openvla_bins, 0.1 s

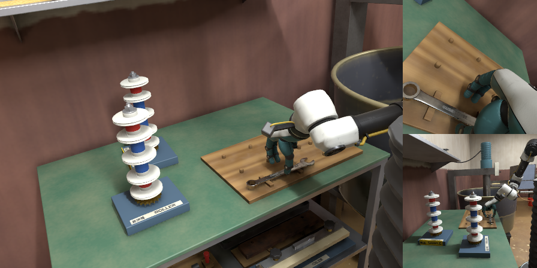R 210 79 885, 11 87 48, -35 -42 84, 43, tips 15 18 124, 24 76 126, 6 76 125, -10 40 66, -21 39 60. Base. Camera 544, -10 -88 -46

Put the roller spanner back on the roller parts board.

125 122 124 127 133 140 187 128 128 128 128 128 128 128 128 128 128 128 128 128 128 128 128 128 128
